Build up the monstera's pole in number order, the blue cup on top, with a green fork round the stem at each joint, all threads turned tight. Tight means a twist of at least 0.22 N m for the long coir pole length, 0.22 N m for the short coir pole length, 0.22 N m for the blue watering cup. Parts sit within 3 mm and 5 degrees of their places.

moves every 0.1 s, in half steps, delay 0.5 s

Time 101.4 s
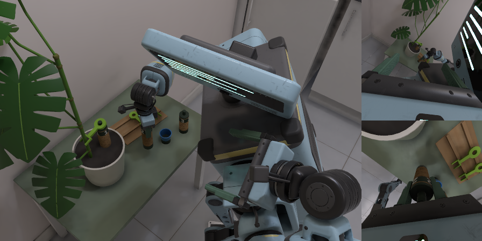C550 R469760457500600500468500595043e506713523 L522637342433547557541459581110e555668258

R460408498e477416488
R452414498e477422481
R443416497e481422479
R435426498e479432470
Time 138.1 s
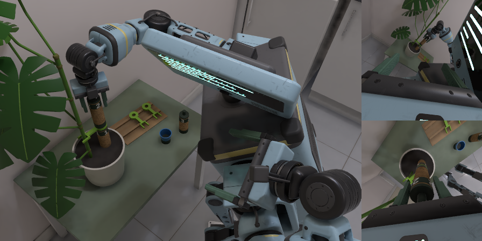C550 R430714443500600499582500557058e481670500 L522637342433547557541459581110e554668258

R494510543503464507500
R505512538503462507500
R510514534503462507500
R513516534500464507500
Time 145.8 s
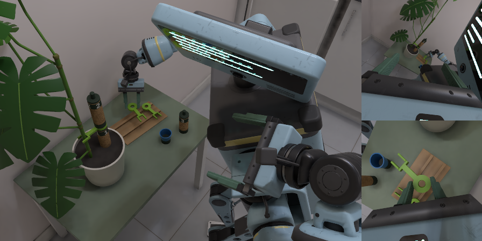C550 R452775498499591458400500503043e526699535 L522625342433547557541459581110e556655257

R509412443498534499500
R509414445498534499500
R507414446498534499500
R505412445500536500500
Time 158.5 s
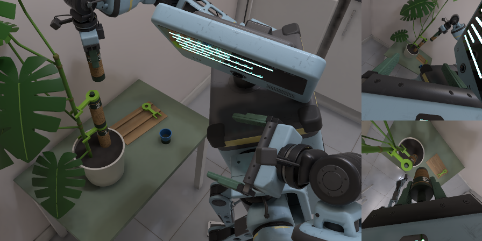C550 R430674457500600500469500595044e490639501 L522625342433547557541459582110e555655257

hold
R500500500
hold
hold
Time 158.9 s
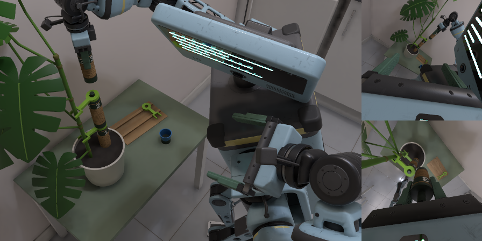C550 R427674456500600500469500595044e489639498 L522625342433547557541459581110e555655257

R503502482
R507506466
R510506455
R509506453
R508506464
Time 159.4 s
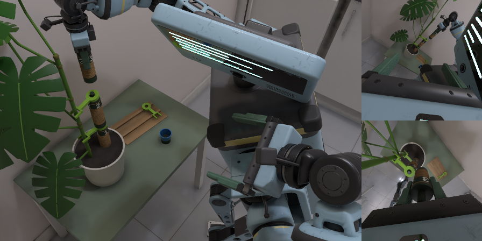C550 R427674456500600500469500595044e489639498 L522625342433547557541459581110e555655257

R505508479
R501512491
R501514496
R500514497
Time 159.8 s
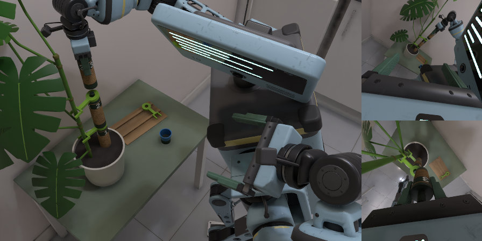C550 R429675447500600500469500595044e487639494 L522625342433547557541459581110e555655257

R500512500
hold
R499508502
hold
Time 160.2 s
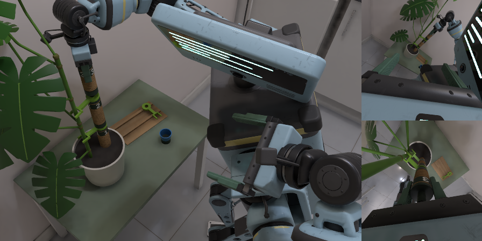C550 R430678444500600500469500595044e486640493 L522625342433547557541459581110e555655257

hold
R500508500501546498500
R500508500500590497500
R500508500498608499500
R500508500498608499500e504488501
R501508498498608499500e506484499
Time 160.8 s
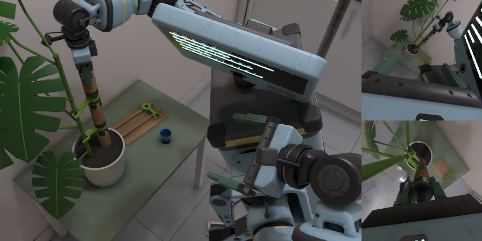C550 R429679443500600500469500595044e486640493 L522625342433547557541459581110e555655257

R501508498498610499500
R501508498498608499500
R501508498498608499500
R501508496498610499500
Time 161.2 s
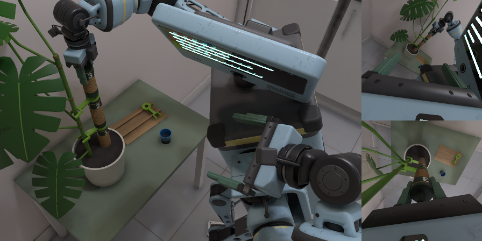C550 R429679443500600500541500591044e487638493 L522625342433547557541459581110e555655257

R501508496498608499500
R501508496498610499500
R501508496498600499500
R501508496498564499500
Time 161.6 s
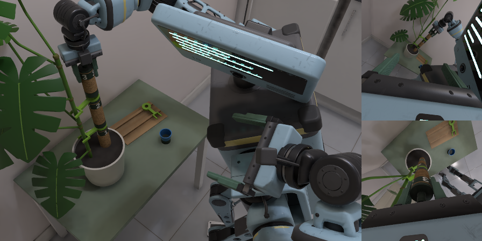C550 R429679444500600501594500533044e488635493 L522625342433547557541459581110e555655257

R501508496498524499500
hold
hold
R501508496498500499513
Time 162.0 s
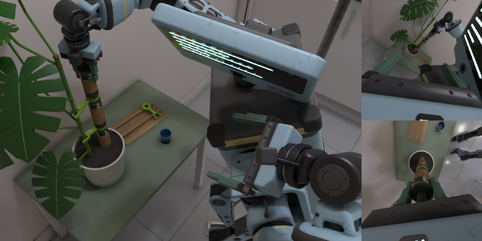C550 R429679444500600501590501456044e489633492 L522625342433547557541459581110e555655257

hold
hold
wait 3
R499500502500492500500
R500500503500454500500
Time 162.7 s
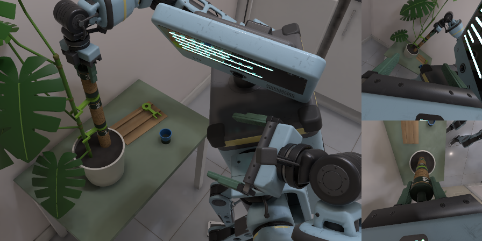C550 R429679443500600501585501447044e489632492 L522625342433547557541459581110e555655257

R500500500500414500500
R500500500500398500500e498508503
R499500502499392502500
R500500500499392502500
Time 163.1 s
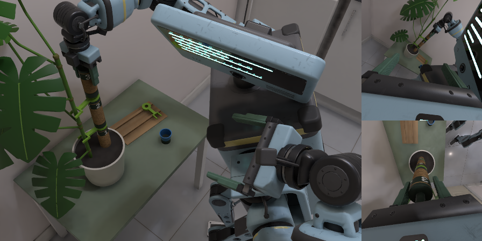C550 R430680443500600500586500449057e489633492 L522625342433547557541459581110e555655257

R500502500502392501500
R499500502502392501500
R500500500500392500500
R500500500500394500500
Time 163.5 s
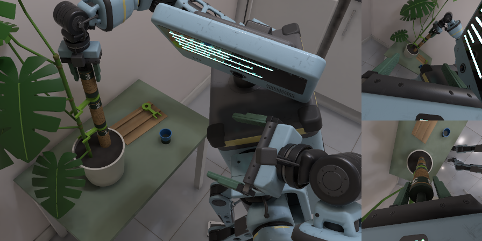C550 R429680443500600500598500518057e488635493 L522625342433547557541459581110e555655257

R499500502502394501500
R499502502500392500500e499508502
R500500500500398500500
R500498500499436502500
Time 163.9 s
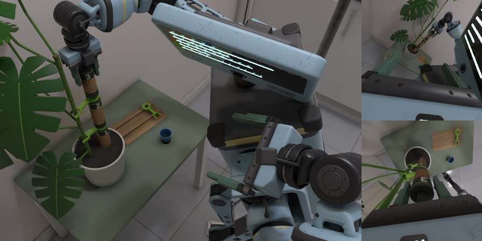C550 R430680443500600500554500584057e487639493 L522625342433547557541459581110e555655257

hold
R500502500500498500500
R500502500500500500483
hold
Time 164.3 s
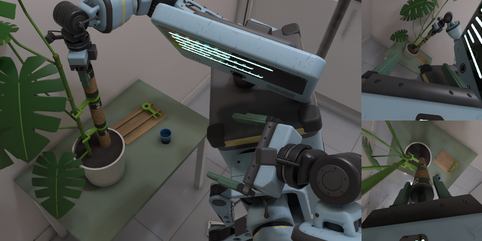C550 R429680443501600500478500598057e486641493 L522626342433547557541459581110e555655257

hold
hold
R500500500500508500500
R500500500500546500495
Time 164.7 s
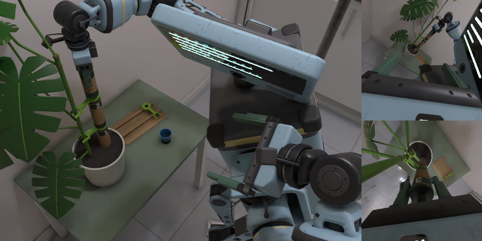C550 R429680443500600500469500595048e486641494 L522625342433547557541459581110e555655257

R500500500501586498500
R501500498500604497500
R501500498498606499500
R501500498498608499500
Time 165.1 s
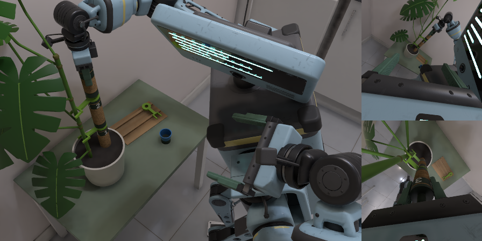C550 R429680443500600500471500596044e486641494 L522625342433547557541459581110e555655257

R501500498498608499500e507480497
R501500498498608499500
R500500497498608499500
R500500497498608499500
